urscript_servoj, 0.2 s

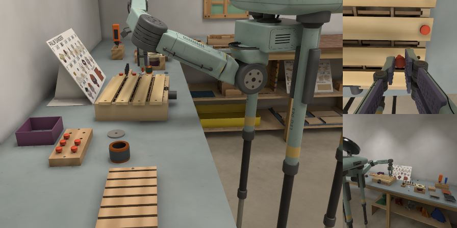R joints 4 114 77 95 64 100 -85, 497 -403 146, 0 1 -100, -32 -95 -1, 16. Torso joints 597. Base. Camera 794 921 455, -28 -88 -38, -95 31 -1
servoj([0.0626, 1.9878, 1.3515, 1.6603, 1.1246, 1.7405, -1.4854])
rq_move(222)
set_torso([0.597])
set_base([0.000, 0.000, 0.0000])

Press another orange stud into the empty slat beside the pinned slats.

servoj([0.1522, 1.9950, 1.3822, 1.6248, 1.1351, 1.7157, -1.5212])
rq_move(255)
set_base([0.000, 0.000, -0.0001])
